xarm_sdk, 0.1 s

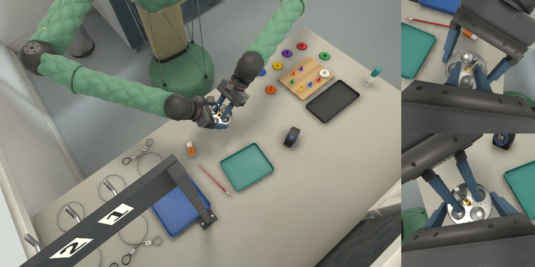R 874 -158 850, 12 69 -72, 98 -18 0, 98. L 873 -154 863, 11 -66 -74, -99 -16 0, 32. Camera 1282 -388 1682, -41 14 -90, 49 86 -9
right.set_servo_cartesian([873.7, -157.8, 850.3, -179.9, -44.2, 79.8])
right.set_gripper_position(756)
left.set_servo_cartesian([872.9, -153.9, 863.1, -180.0, -41.9, -80.6])
left.set_gripper_position(245)

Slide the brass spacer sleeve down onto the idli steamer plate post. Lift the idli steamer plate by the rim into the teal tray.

right.set_servo_cartesian([873.7, -157.6, 850.1, -179.9, -44.2, 79.7])
right.set_gripper_position(681)
left.set_servo_cartesian([871.9, -150.9, 867.2, -180.0, -41.9, -80.5])
